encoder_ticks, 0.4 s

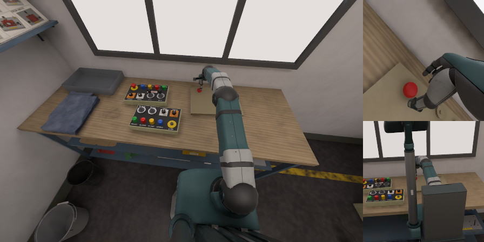R joints -6 66 46 30 0, 836 97 85, 0 0 -100, 99 11 0, 43, tips 15 7 124, 15 86 126, 7 43 74. Torso joints 607. Base. Camera 11 180 747, 57 5 -82, 9 -100 0
1980,2802,2573,2394,2048,43,15,7,124,15,86,126,7,43,74,607,0,0,2048

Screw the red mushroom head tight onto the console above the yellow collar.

1980,2838,2567,2363,2047,32,15,14,124,15,77,126,7,43,74,607,0,0,2048
